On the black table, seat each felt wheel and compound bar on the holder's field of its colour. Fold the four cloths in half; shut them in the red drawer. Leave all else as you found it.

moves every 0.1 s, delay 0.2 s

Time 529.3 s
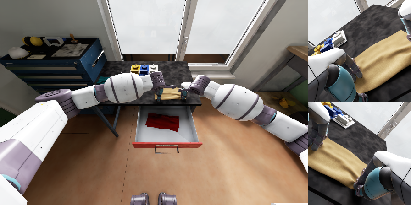C552 R554644381500600500500500600000t519550654i530560654m506563655e641589278 L508644385500600493500493400046t521475653i530409655m506409654e400584317 E500552

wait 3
L500501500
L500502500
L500503500
R500500500
L500502500m500499501
hold
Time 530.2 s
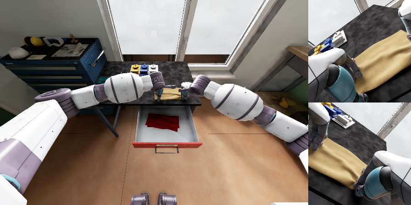C552 R554644381500600500500500600000t519550654i530560654m506563655e641589278 L508644385500600494500494400046t521475653i530409654m506409654e400583317 E500552

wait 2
L500502498499500500500
L500502497
L500502495
L500502494
L500502492
L500502492m500501500
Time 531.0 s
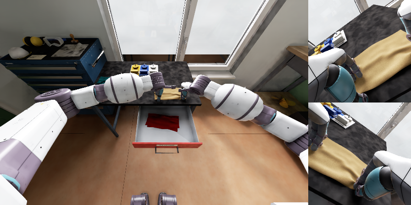C552 R554644381500600500500500600000t519550654i530560654m506563655e641589278 L508644384500600494500494400047t521475653i530409655m506407655e399583317 E500552

L500501492
L500502492
L500502492m500502500
L500501493
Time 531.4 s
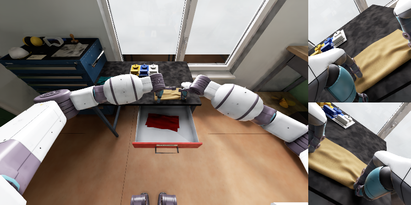C552 R554644381500600500500500600000t519550654i530560654m506563655e641589278 L508644381500600494500494400047t521475653i530409655m506407655e399584316 E500552

L499501494m500502499
L499502496
hold
L500501499m500501500
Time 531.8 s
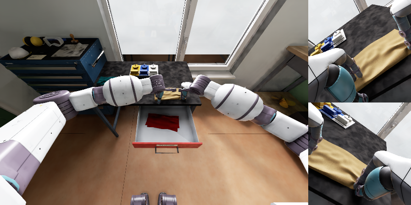C552 R554644381500600500500500600000t519550654i530560654m506563655e641589278 L508644378500600494500494400046t521475653i530409655m506408655e398585315 E500552

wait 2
Li500501500
hold
L500501499m500500501
L500502498501500500500
L500502496502500500500i500502500
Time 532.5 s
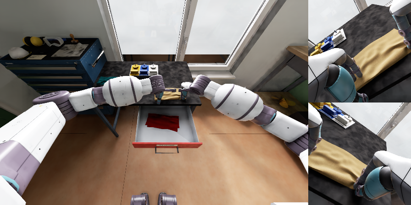C552 R554644381500600500500500600000t519550654i530560654m506563655e641589278 L508644378500600493500493400046t521475653i530408655m506409654e398585315 E500552

L500502495503500500500
L500503495503500500500i500501500
L500503495503500500500i500499500
L500503496502500500500t500498500i500502500m500503500
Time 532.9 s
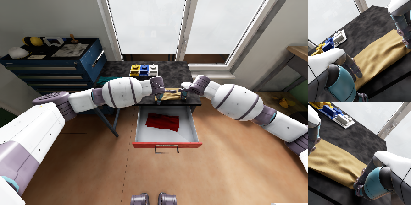C552 R554644381500600500500500600000t519550654i530560654m506563655e641589278 L508644377500600496500496400046t521475653i530410655m506408655e397586314 E500552

Lt500495500i500505500m500506500
L500502501t500495500
L500502502t500495500i500505500m500506500
L500502503t500496500i500505500m500506500
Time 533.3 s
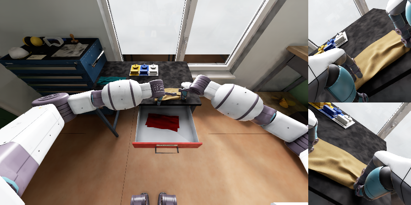C552 R554644381500600500500500600000t519550654i530560654m506563655e641589278 L508645376500600500500500400043t521474653i530411655m506410655e396586314 E500552

L500502503t500496500i500505500m500506500
L500502503t500496500i500505500m500506500
L501502503t500495500i500505500m500506500
L501502503i500505500m500506500
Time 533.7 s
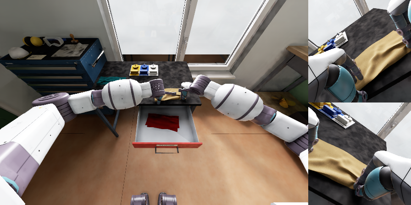C552 R554644381500600500500500600000t519550654i530560654m506563655e641589278 L507645377500600500500500400031t522468653i530418655m506416655e397586314 E500552

L500502503t500495500i500505500m500506500
L500502503t500495500i500505500m500506500
L500502503t500495500i500506500m500506500
L500502503t500495500i500506500m500506500
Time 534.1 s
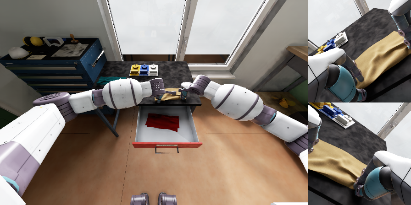C552 R554644381500600500500500600000t519550654i530560654m506563655e641589278 L508645379500600500500500400020t522463653i530424655m506423655e397586314 E500552

L500502503t500495500i500506500m500506500
L500502503t500495500i500506500m500506500
L500502503t499495500i500506500m500506500
L500503503t499495500i500507500m500506500
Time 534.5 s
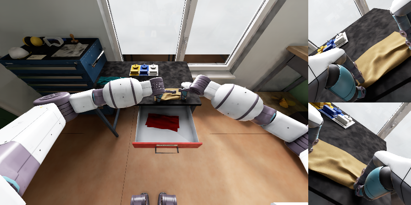C552 R554644381500600500500500600000t519550654i530560654m506563655e641589278 L508645380500600500500500400007t522457653i530430655m506429655e398586314 E500552

L500502502t500495500i500506499m500506500
Lt500493500m500501500
Lt500493498i500506498m500502499
Lt501487496i499509497m500504498
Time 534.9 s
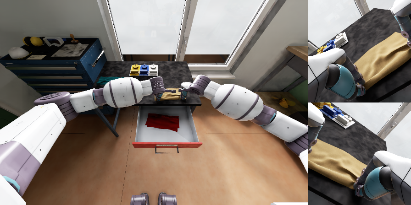C552 R554644381500600500500500600000t519550654i530560654m506563655e641589278 L508645381500600500500500400000t521455654i530436655m506435655e398586315 E500552

Lt501483494i499512496m500506498
hold
hold
R500499500 L500501500
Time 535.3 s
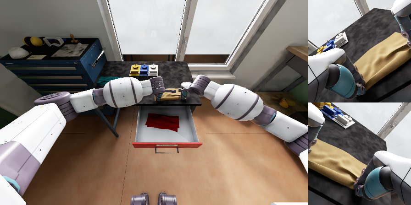C552 R554644381500600500500500600000t519550654i530560654m506563655e641589278 L508645381500600500500500400000t521454655i530436655m505437655e398586315 E500552

R500497501 L500499501
R500493502 L500495501
R499490503e501493504 L499490502
R499486503 L499485503
R499484503 L499482504
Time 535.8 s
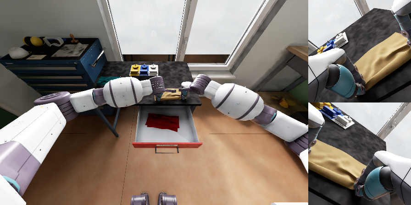C552 R554642381500600500500500600000t519550654i530560654m506563655e641589278 L508644381500600499500499400000t521453654i530436655m505439654e398586315 E500552

R499483503 L500482503
R499482504 L499481503501499500500
R499482503 L499481503
R499482502 L498481503e498489505
